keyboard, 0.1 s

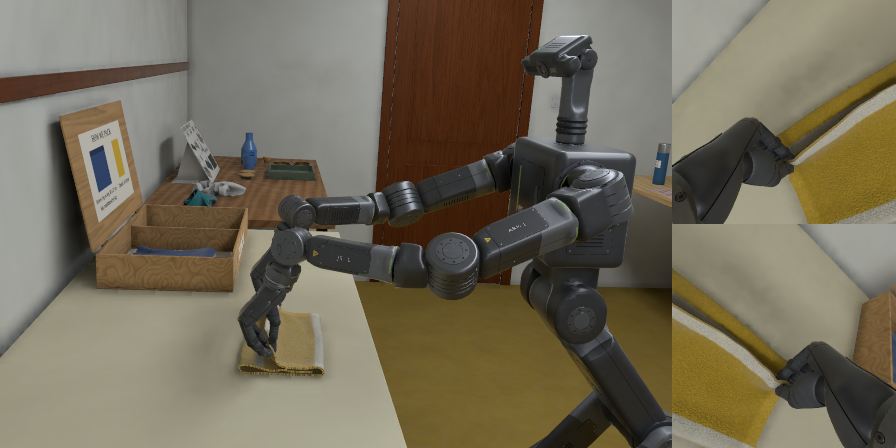R -115 575 1523, 29 96 2, -95 29 -6, 0, tips 14 42 124, 22 53 126, 3 50 126, -13 47 122, -28 49 109. L -107 575 1268, 30 96 2, 95 -30 6, 0, tips 14 -40 125, 22 -51 126, 3 -47 126, -13 -47 122, -27 -49 109. Base. Camera 1447, 1 24 97, 100 -5 0

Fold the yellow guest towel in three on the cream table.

R> a2 f2 s1 j1 L> a2 f2 j1
